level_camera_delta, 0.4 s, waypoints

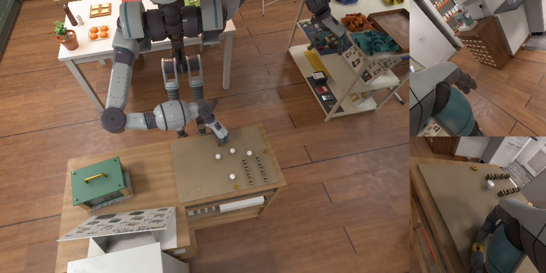R 36 1200 709, -8 99 8, 71 11 -69, 8, tips 24 34 134, 27 71 135, 8 54 83. L 572 801 979, 1 100 0, -96 1 27, 119, tips 22 14 152, 30 -130 154, 6 -130 154. Base. Camera 1210, -3 86 52, 100 4 0

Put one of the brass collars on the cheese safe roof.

R483470488500501500496t500501498i500495498m500501496 L500501499500500500500
